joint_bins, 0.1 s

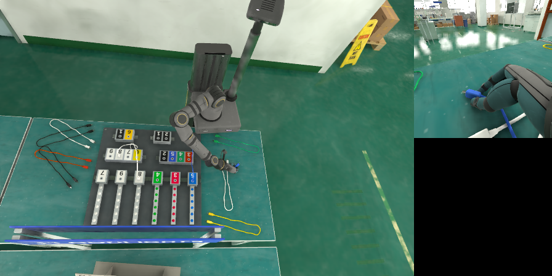R joints 63 86 55 113 -18 23 -38, 389 142 -1, -42 60 -68, 81 58 0, 4, tips 14 28 105, 13 51 106, 5 36 62. Torso joints 585. Base. Camera 863 -326 1366, -44 20 -88, 14 98 15

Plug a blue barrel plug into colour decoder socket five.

128 128 128 128 128 128 128 1 129 133 127 130 123 127 128 128 126 128 128 128 128
